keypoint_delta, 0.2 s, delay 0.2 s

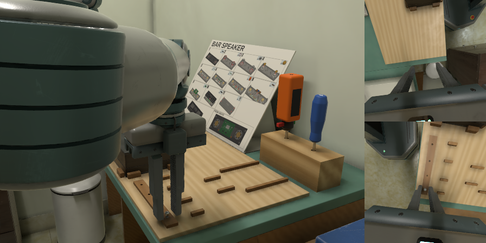R -28 335 530, 0 100 0, 89 0 45, 23. L -336 215 1332, 0 100 0, -90 0 -44, 70. Base. Camera 1167, 0 31 95, 100 1 0

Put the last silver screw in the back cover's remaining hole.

R499500499522500511481499491 L500500500 B500500500
